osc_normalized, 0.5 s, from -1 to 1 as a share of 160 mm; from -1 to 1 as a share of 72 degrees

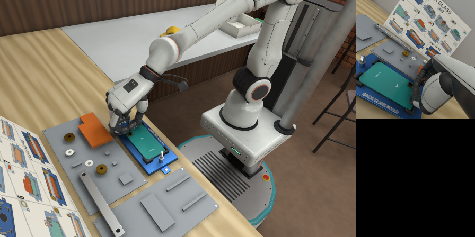R 552 -108 21, 9 0 -100, 100 -1 9, 0, tips 24 57 152, 27 72 154, 9 62 93, -14 57 83, -30 58 75. Base. Camera 837 395 616, -53 -52 -67, -77 63 12

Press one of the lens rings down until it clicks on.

[0.006, 0.021, 0.135, 0.000, 0.000, 0.000, 1.00, 0.000, 0.000, 0.000, 0.000, 0.000, 0.000, 0.001, 0.011, -0.015, -0.001, 0.016, -0.011, -0.006, 0.010, -0.010, 0.000, 0.000, 0.000]
